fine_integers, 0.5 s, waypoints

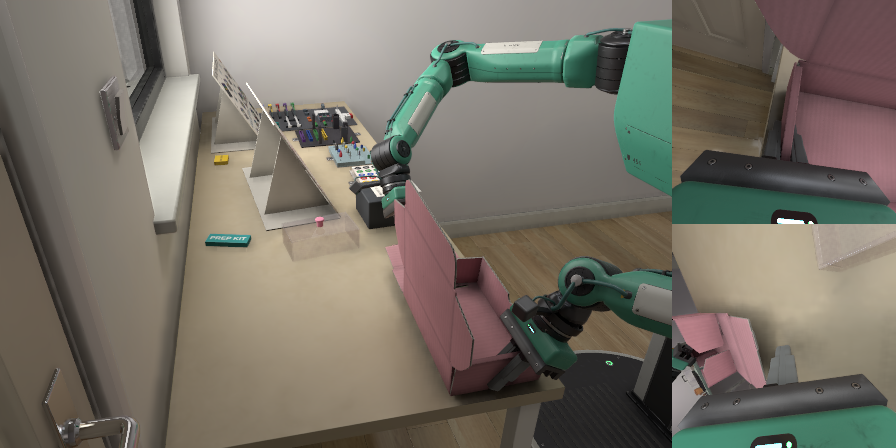R 588 -168 31, 1 62 -79, 2 -79 -62, 0. L 580 229 22, 54 -11 -83, 0 -99 14, 9. Base. Camera 931 758 625, -17 -86 -48, -98 21 -3
58802,-16818,3129,-24771,-135,-228,0,58021,22922,2171,28873,601,8496,886,0,0,0

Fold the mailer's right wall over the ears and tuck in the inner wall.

58792,-13776,3083,-24650,-49,-198,10,58109,22727,1879,29671,200,8996,0,2,-2,0
